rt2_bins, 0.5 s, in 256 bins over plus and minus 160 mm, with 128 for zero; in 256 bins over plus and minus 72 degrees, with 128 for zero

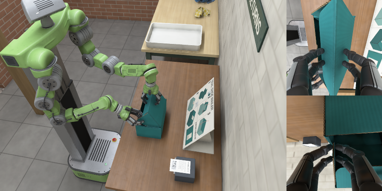R 514 -108 157, 85 -2 -53, 4 100 3, 4, tips 18 -11 146, 18 10 146, -18 10 146, -18 -10 146. L 558 10 225, 0 0 -100, 100 1 0, 48, tips 18 30 146, 18 -33 147, -18 -33 146, -18 30 146. Base. Camera 780 -924 1305, -19 66 -73, 97 22 -6

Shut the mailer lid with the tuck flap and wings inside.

0 104 125 144 128 128 128 159 128 115 128 128 142 129 128 142 129 128 114 129 128 128 128 128 128 128 193 128 128 128 128 127 128 128 128 128 128 128 128 128 128 128
